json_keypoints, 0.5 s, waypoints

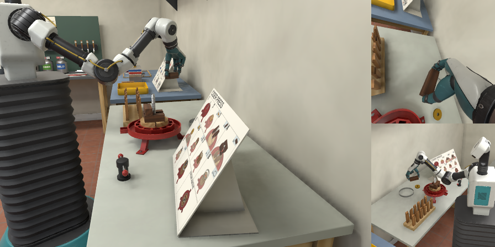R 559 -360 263, -12 2 -99, 90 43 -10, 79, tips 15 0 125, 24 94 126, 7 94 125, -10 43 56, -22 42 51. Base. Camera -177 -1416 454, 58 75 -33, 79 -61 0
{"arm": {"points": [573.4, -362.7, 382.6, 514.9, -381.5, 268.2, 604.1, -339.4, 258.6], "thumb": [15.2, -0.4, 124.9], "index": [23.8, 93.8, 125.9], "middle": [6.5, 93.8, 125.2], "ring": [-9.8, 43.5, 55.7], "little": [-22.0, 41.6, 51.3]}, "base": [0.0, 0.0, 0.000]}

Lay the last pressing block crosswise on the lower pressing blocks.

{"arm": {"points": [572.7, -363.6, 382.8, 521.0, -379.2, 267.7, 596.8, -343.3, 259.6], "thumb": [15.4, 16.7, 125.9], "index": [22.7, 86.4, 126.8], "middle": [6.4, 84.6, 124.5], "ring": [-9.9, 43.7, 55.5], "little": [-21.3, 40.7, 52.1]}, "base": [-52.0, -69.4, 0.099]}
